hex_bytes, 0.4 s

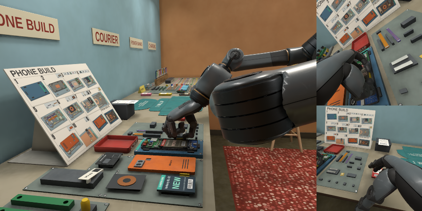R 198 173 941, -18 85 -50, -94 0 33, 96, tips 17 -13 122, 29 106 123, 6 107 125, -18 107 121. L 60 261 682, 1 100 0, 100 -1 -2, 7, tips 18 -30 107, 25 -63 109, 6 -45 65, -13 -42 58. Base. Camera 1083, -1 21 98, 100 3 0

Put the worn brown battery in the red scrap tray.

8008008008008008000008008008008008008008008008008008008008017F67C4800800800FFF8007E67F880080F7F98007F17F6800800800800800800
